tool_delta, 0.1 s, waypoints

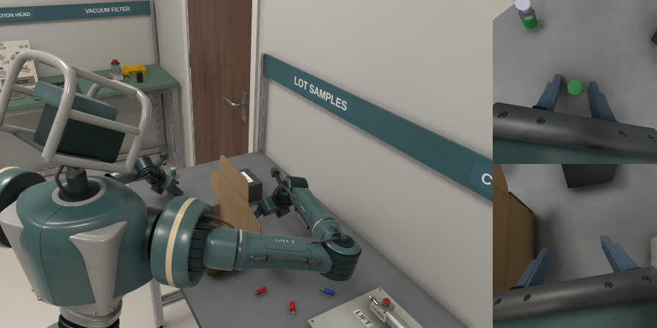R 77 782 1048, -35 79 50, 82 0 57, 80. L -254 847 1262, 34 78 52, 83 0 -55, 42. Base. Camera 864, 1 50 87, 100 -2 0

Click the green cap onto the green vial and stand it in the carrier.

R500500500500500500500 L497500504501500499500 B500500500
